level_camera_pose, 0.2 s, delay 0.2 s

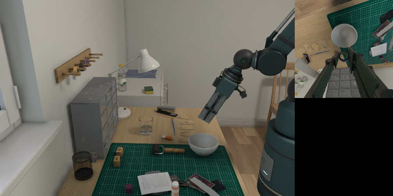R 274 509 1082, -41 90 15, -34 0 -94, 37. Camera 1474, 0 36 93, 100 1 0
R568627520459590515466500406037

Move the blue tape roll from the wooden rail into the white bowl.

R568638520459590515466500406028
